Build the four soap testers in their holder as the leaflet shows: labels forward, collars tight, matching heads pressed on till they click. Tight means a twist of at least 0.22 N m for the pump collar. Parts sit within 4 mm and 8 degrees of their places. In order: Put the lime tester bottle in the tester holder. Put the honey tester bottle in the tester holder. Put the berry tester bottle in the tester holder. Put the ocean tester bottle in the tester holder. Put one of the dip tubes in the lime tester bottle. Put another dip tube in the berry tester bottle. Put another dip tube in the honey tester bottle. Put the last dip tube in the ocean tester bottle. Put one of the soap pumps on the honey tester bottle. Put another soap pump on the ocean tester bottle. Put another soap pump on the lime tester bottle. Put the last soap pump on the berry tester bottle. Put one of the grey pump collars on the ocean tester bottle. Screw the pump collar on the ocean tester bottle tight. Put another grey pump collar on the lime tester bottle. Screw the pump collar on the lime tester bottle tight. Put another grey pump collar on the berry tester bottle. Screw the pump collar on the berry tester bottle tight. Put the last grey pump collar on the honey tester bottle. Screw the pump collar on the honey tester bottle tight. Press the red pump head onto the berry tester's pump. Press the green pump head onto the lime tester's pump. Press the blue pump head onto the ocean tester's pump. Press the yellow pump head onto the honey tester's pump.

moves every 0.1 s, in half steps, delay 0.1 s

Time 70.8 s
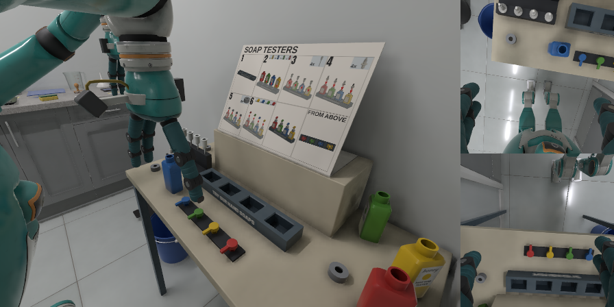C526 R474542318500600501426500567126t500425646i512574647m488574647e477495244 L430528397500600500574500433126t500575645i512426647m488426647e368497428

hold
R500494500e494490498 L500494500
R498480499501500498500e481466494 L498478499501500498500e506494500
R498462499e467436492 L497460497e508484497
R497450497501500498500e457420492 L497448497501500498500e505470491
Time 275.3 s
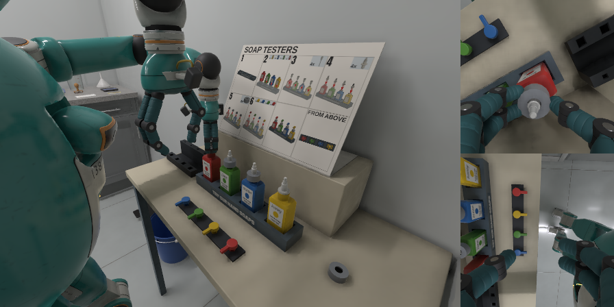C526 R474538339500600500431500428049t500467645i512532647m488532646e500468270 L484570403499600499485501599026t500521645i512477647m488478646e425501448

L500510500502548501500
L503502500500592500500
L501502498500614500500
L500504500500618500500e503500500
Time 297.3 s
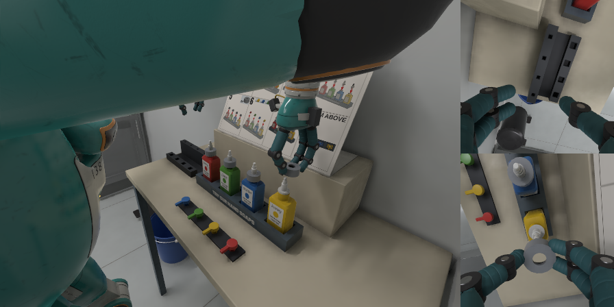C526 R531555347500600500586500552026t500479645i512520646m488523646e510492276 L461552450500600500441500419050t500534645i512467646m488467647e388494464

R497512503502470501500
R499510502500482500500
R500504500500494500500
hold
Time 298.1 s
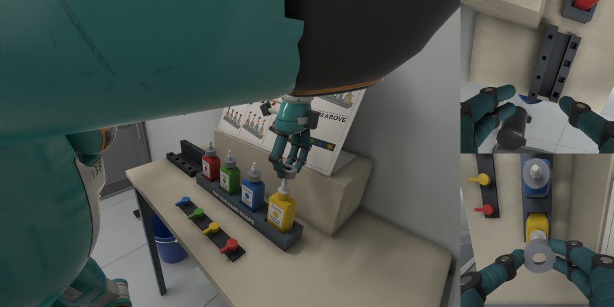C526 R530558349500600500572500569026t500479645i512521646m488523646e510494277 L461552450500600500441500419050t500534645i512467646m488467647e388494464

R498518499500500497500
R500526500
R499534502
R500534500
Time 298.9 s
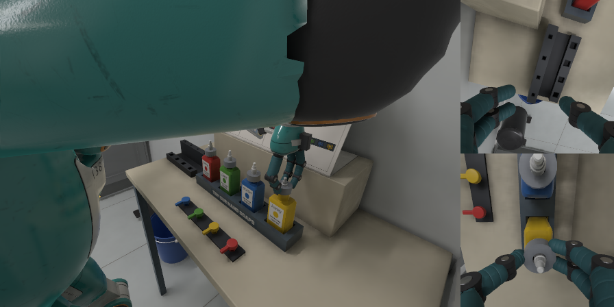C526 R529568349502600500572499569026t500479645i512521646m488523646e511498277 L461552450500600500441500419050t500534645i512467646m488467647e388494464

hold
hold
R500506500
R500512500500508500500
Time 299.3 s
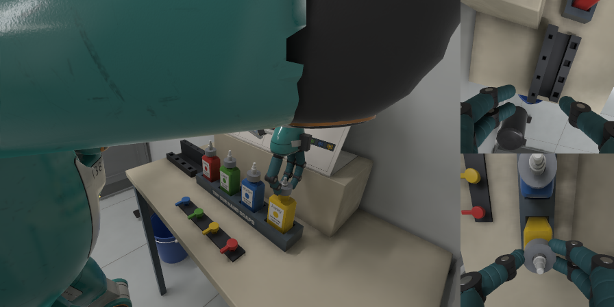C526 R529569349502600501572498569026t500479645i512521646m488523646e511498277 L461552450500600500441500419050t500534645i512467646m488467647e388494464

R500512500500550500500
R498510499500594500500
R500506500500614500500
R500504500500618500500e499494507
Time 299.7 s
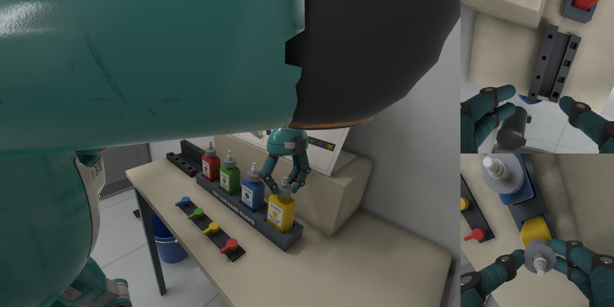C526 R529570349502600500596498529025t500479644i512521646m488523646e511499277 L461553450500600500441500419050t500534645i512467646m488467647e388494464

R499504502500620500500
R499504502500620500500
R500504500500618500500
R500504500500618500500t500523491m500478492e499492507
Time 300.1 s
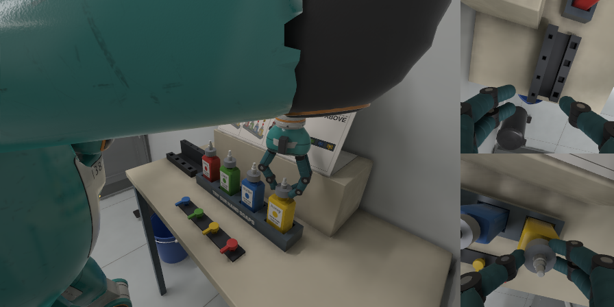C526 R529570349501600499582498443025t500479644i512521646m488523646e511497279 L461552450500600500441500419050t500534645i512467646m488467647e388494464

R500504500500620500500
R500504500500620500500
R500506500500618500500
R500506500501618498500e499490502
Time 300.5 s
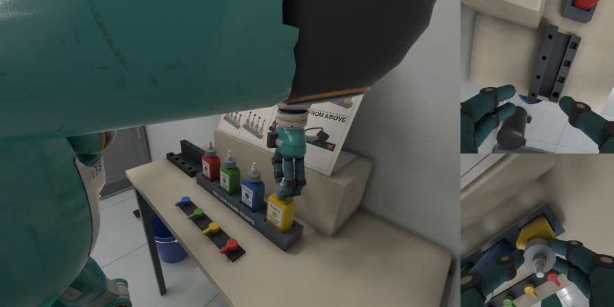C526 R530570349500600498507498400026t500479645i512520646m488523646e511496280 L461552450500600500441500419050t500534645i512467646m488467647e388494464

R500506500500620500500
R500506500500620500500
R500506500500618500500
R498506499500618500500e498488499
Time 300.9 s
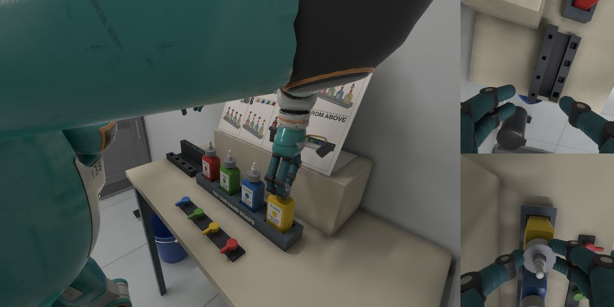C526 R530570349499600499426499432026t500479645i512520646m488522646e510494280 L461552450500600500441500419050t500534645i512467646m488467647e388494464

R498506499500618500500
R498506499500618500500
R498504499500620500500
R498506499498612499500
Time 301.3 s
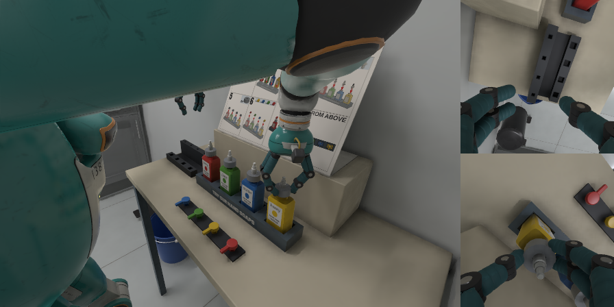C526 R530570349499600501401498515026t500479645i512520646m488522646e510492280 L461552450500600500441500419050t500534645i512467646m488467647e388494464

R499506502500568500500
R499504502500524500500
hold
hold
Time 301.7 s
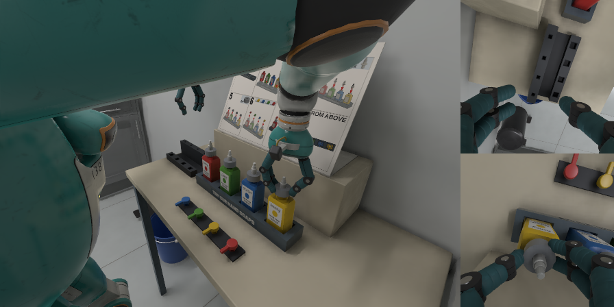C526 R530570349499600501416499554026t500479645i512520646m488522646e510490280 L461552450500600500441500419050t500534645i512467646m488467647e388494464

R500500500
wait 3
R502504501t500520492i500484495m500482494
R500506503500502500500t500509497i500493498m500492498
Rt500499500i500501500m500501500
R500506500500502500500t500498500i500502500m500502500
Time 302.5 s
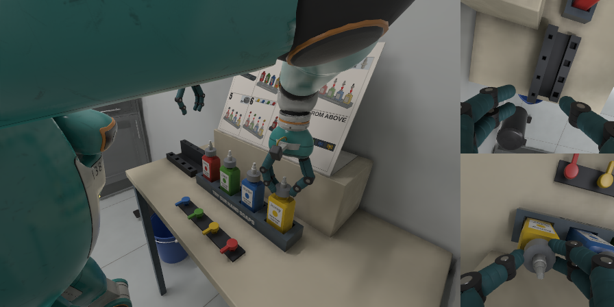C526 R530570349499600501416499554026t500478645i512520646m488522646e510490280 L461552450500600500441500419050t500534645i512467646m488467647e388494464

Rt500498500i500503500m500503500
R500504500500494500500t500497500i500504500m500504500
R499500502500452500500t500490500i500511500m500509500
R499500502499408502500i500509500m500507500
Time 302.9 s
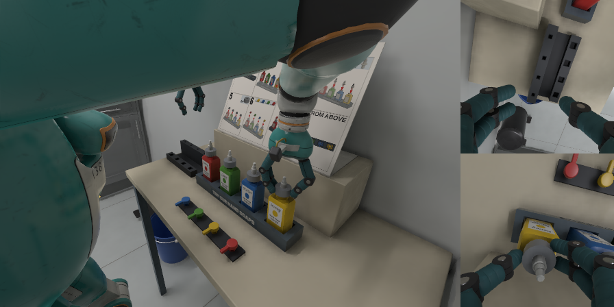C526 R530571349499600501415499553032t500475645i512523646m488525646e510491280 L461552450500600500441500419050t500534645i512467646m488467647e388494464

R500500500499386502500
R500502500500382500500
R500500503502382501500
R499500502500382500500e502506501
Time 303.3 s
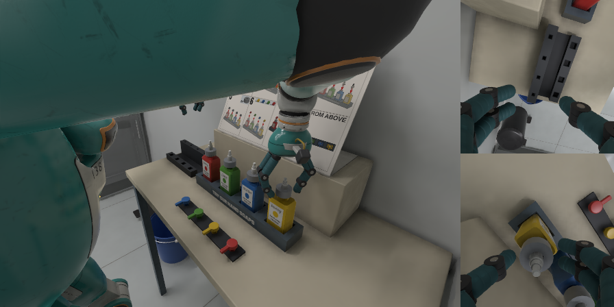C526 R530571349499600500403499478049t500466645i512532646m488532646e510494280 L461552450500600500441500419050t500534645i512467646m488467647e388494464

R499500502500382500500
R499500502500382500500
R500502500500384500500
R498502499502384501500
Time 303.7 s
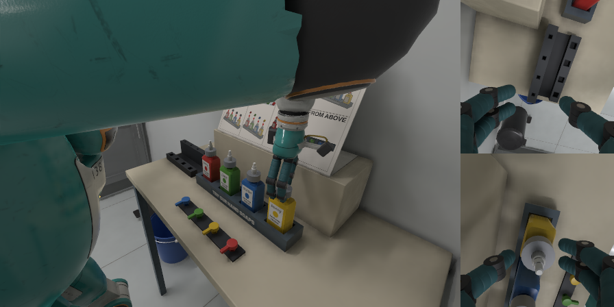C526 R530571349500600499456499410049t500466645i512532646m488532646e511495280 L461552450500600500441500419050t500534645i512467646m488467647e388494464

R497500500500382503500e501504498
R500500500500382500500
R500500500500382500500
R498500499502382501500
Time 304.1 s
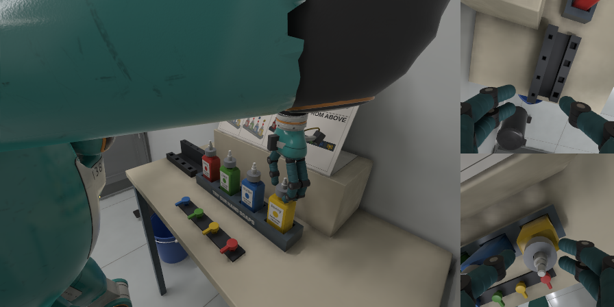C526 R529571349500600499543499410049t500466645i512532646m488532646e511497279 L461552450500600500441500419050t500534645i512467646m488467647e388495464

R498500499502382501500
R500502497500382500500e498502499
R500500500499384502500
R500500500500384503500
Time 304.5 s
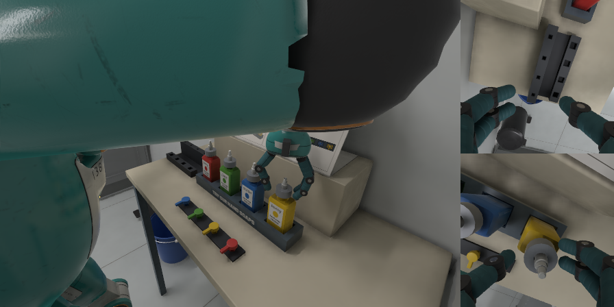C526 R529571349501600500597499477049t500466645i512532646m488532646e511499278 L461552450500600500441500419050t500534645i512467646m488467647e388494464

R500504497500382503500
R501500498500390500500
R500500500500432500500
R500502500500476500500
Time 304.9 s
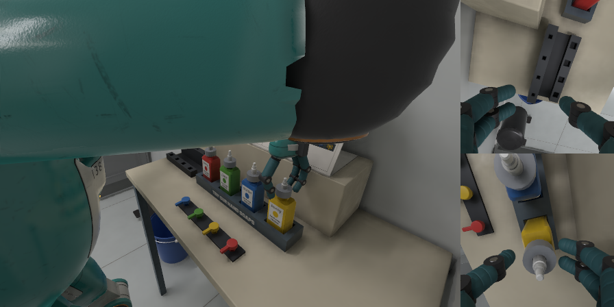C526 R529571349500600500581500559049t500466645i512532646m488532646e511500277 L462552450500600500441500419050t500534645i512467646m488467647e388494464

hold
hold
R503496500t500504500i500496500m500496500
R506494500t500505500i500495500m500495500
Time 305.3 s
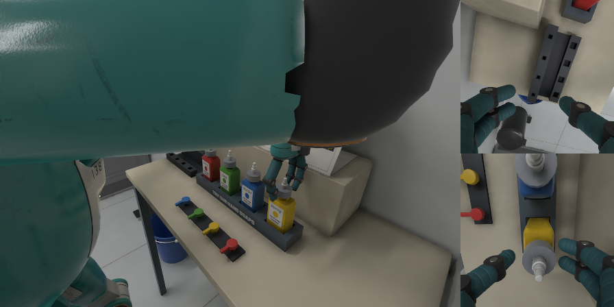C526 R529571349500600500574500567049t500466645i512532646m488532646e511501277 L461552450500600500441500419050t500534645i512467646m488467647e388494464

hold
Rt500505500i500495500m500495500
Rt500505500i500495500m500495500
Rm500495500
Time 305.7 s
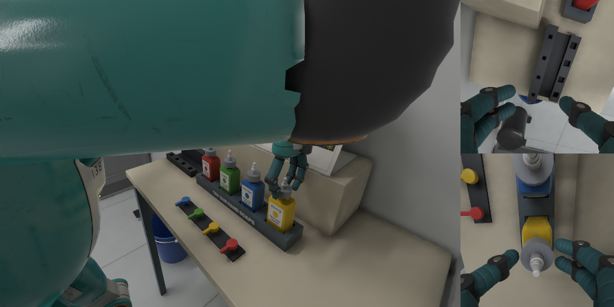C526 R530570349500600500574500567041t500470645i512528646m488528646e511500277 L461552450500600500441500419050t500534645i512467646m488467647e388494464

Rt500505500i500496500m500495500
R500500500500508500500t500504500i500496500m500495500
R500500500500550500500t500499500i500496500m500495500e500492503
R500500500500594500500t500504499i500497499m500497499
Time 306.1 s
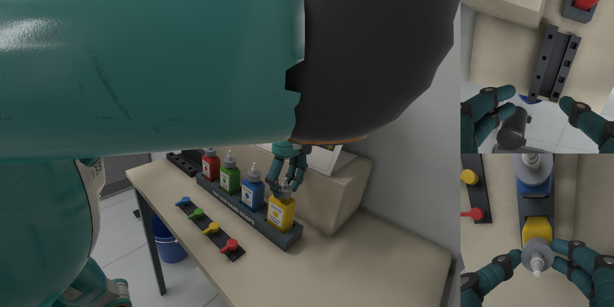C526 R530570349500600500576500565031t500475646i512523646m488523647e511500277 L461552450500600500441500419050t500534645i512467646m488467647e388494464

R499500502500612500500t500515495i500491497m500491497
R500500503500616500500t500525490i500485494m500485494
R502500501498618499500t500526488i500482493m500482493e499490504
R500500500498618499500t500525489i500481493m500481493
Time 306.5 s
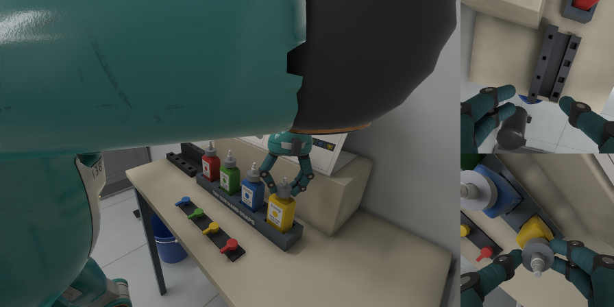C526 R530570349500600500600500493027t500477645i512522646m488521646e511499278 L461552450500600500441500419050t500534645i512467646m488467647e388494464

R499500502501618498500i500480493
R502500501501618498500t500524490
R502500501500618500500e499488504
R502500501500618500500
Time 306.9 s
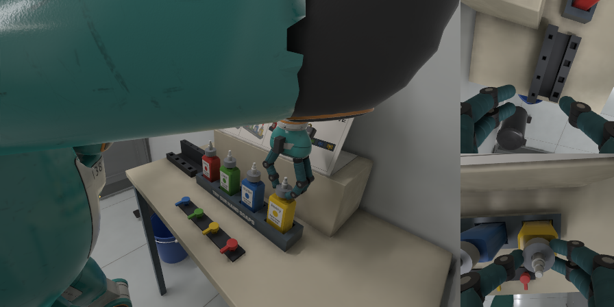C526 R530570349500600500557500418026t500478644i512522646m488521646e511498278 L461552450500600500441500419050t500534645i512467646m488467647e388494464

R500500500498618499500
R500500500500618500500
R502500501501618498500
R503500500500618497500e497488503
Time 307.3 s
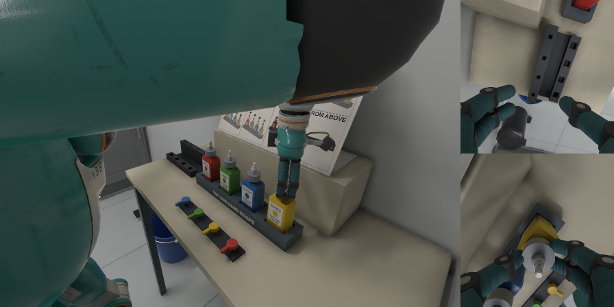C526 R530570349500600500472500404026t500478644i512522646m488521646e511496279 L461552450500600500441500419050t500534645i512467646m488467647e388494464

R501500498498618499500
R500500500501618498500
R500502500501618498500
R501500498501618498500e497486503
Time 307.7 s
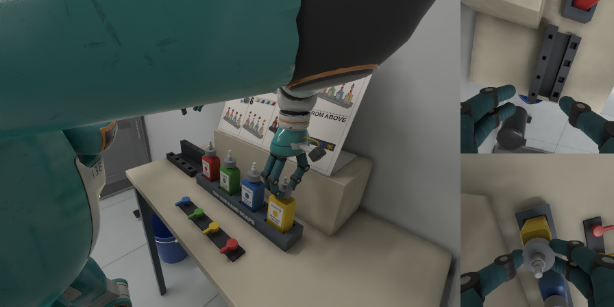C526 R530570349500600500412500452026t500478645i512522646m488521646e510494280 L461552450500600500441500419050t500534645i512467646m488467647e388494464

R501500498500618500500
R501500498498610499500
R501500498498568499500
R500500500501524498500
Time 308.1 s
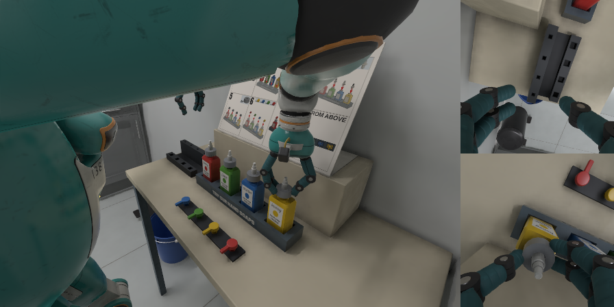C526 R530571349500600500411500547026t500478645i512522646m488521646e510491280 L461552450500600500441500419050t500534645i512467646m488467647e388494464

hold
hold
Rt500518493i500485495m500485495
R500500500500502500500t500506498i500495499m500495499
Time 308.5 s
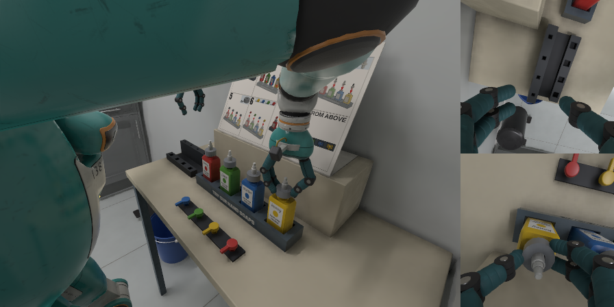C526 R530571349500600500417500556026t500478645i512522646m488521646e510491280 L461552450500600500441500419050t500534645i512467646m488467647e388494464

Rt500499500i500501500m500501500
Rt500498500i500502500m500502500
R502500501498502499500t500497500i500503500m500503500
R502500501498496499500t500497500i500504500m500504500
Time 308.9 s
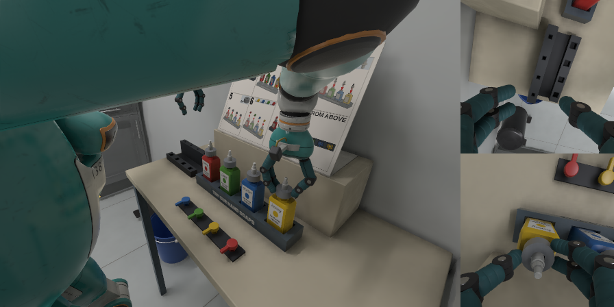C526 R531571349500600500418500557031t500475645i512524646m488523646e510491280 L461552450500600500441500419050t500534645i512467646m488467647e388494464

R500500500500456500500t500491500i500509500m500510500
R500500500500414503500t500493500
R500500500499396502500e500506500
R499500502500394500500t500498500i500502500
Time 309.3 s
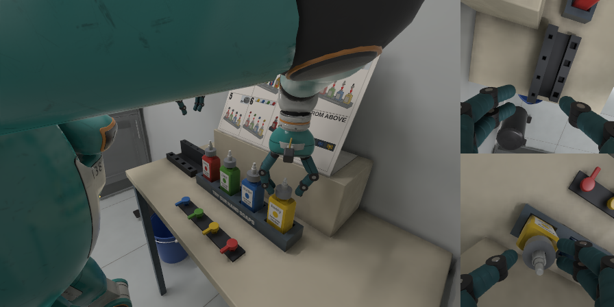C526 R531571349499600500402500517046t500468645i512531646m488531647e510492280 L461552450500600500441500419050t500534645i512467646m488467647e388494464

R500498503500394500500
R500502500500394500500
R500502500502392501500
R500500500502392501500
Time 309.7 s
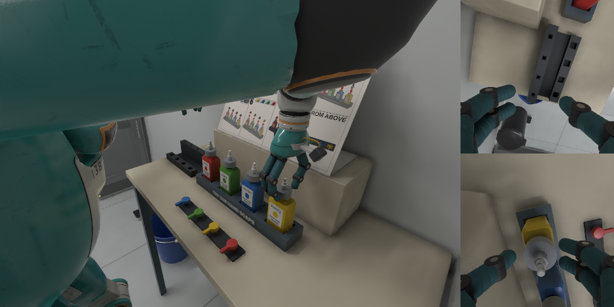C526 R531571349500600500414500449049t500467645i512533646m488533647e510494280 L461553450500600500441500419050t500534645i512467646m488467647e388494464

R499500502500394500500e502502501
R497500500500394500500
R499500502499394502500
R500500500499394502500
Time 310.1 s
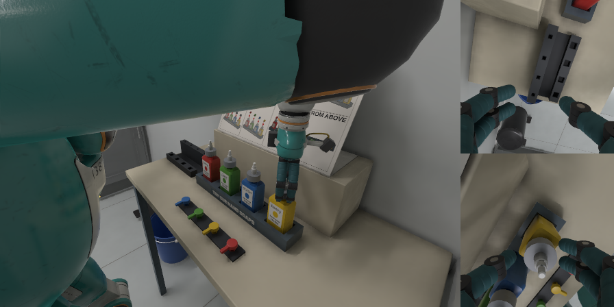C526 R530571349500600500488500401049t500467645i512533646m488533646e511496279 L461552450500600500441500419050t500534645i512467646m488467647e388494464

R500500500500392500500
R498500499502392501500
R498500499502394501500e500502497
R498500499500394500500
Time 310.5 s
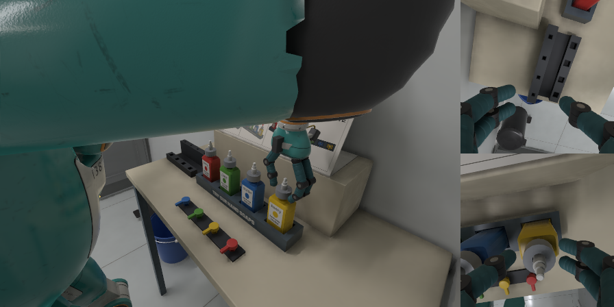C526 R530571349500600500564500423049t500467645i512533646m488533646e511498279 L461552450500600500441500419050t500534645i512467646m488467647e388494464

R500498500500392500500
R498502499499392502500
R500500500502394501500
R501500498502394501500
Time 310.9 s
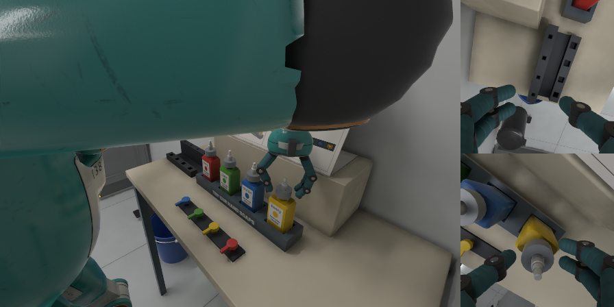C526 R530571349500600500600500494049t500467645i512533646m488533646e511499278 L461552450500600500441500419050t500534645i512467646m488467647e388494464

R501500498500394500500
R498500499500400500500e502498501
R498500499499438502500
R501500498500478500500
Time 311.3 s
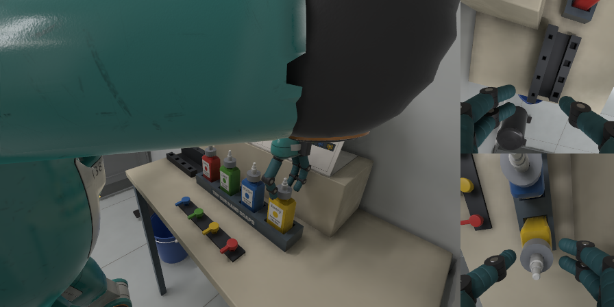C526 R530571349500600500578500563049t500467645i512533646m488533646e511500277 L461553450500600500441500419050t500534645i512467646m488467647e388494464

R502498501
hold
Rt500503500i500496500m500496500
Rt500504500i500495500m500495500
hold
